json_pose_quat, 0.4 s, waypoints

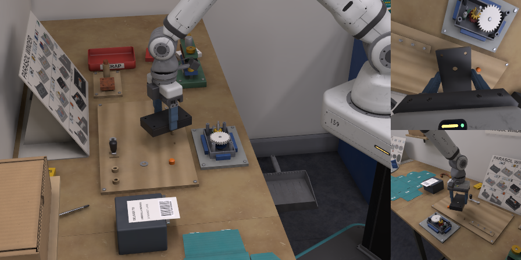R 488 -359 89, -1 0 -100, 7 100 0, 70. Base. Camera 1316 889 1020, -50 -67 -54, -80 60 0
{"arm": {"position": [0.488, -0.359, 0.089], "rotation": [0.003, -0.037, -0.999, -0.001], "gripper": 0.070}, "base": [0.000, 0.000, 0.000]}

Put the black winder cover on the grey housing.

{"arm": {"position": [0.412, -0.305, 0.115], "rotation": [0.002, 0.339, -0.941, -0.003], "gripper": 0.064}}
